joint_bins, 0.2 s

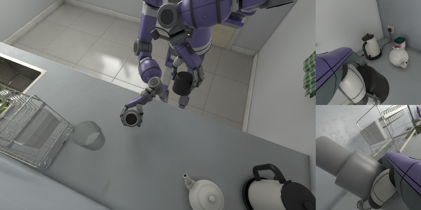R joints 33 9 -42 87 130 63 -37, 595 -77 139, 87 29 -39, 37 -92 15, 46, tips 15 12 125, 20 78 124, 4 70 125, -13 75 121. L joints 140 14 -118 110 94 -100 165, 440 88 359, 29 2 -96, -22 -97 -9, 65, tips 15 -8 124, 20 -87 125, 3 -88 125, -13 -82 122. Torso joints 521. Camera 814 129 835, -45 -16 -88, -38 92 2

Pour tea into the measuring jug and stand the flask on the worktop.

135 132 139 133 154 148 94 84 128 128 128 128 128 128 128 128 128 128 128 128 128 128 128 128 128 128 128 131 128 128 128 128 128 128 128 128 128 128 128 128 128
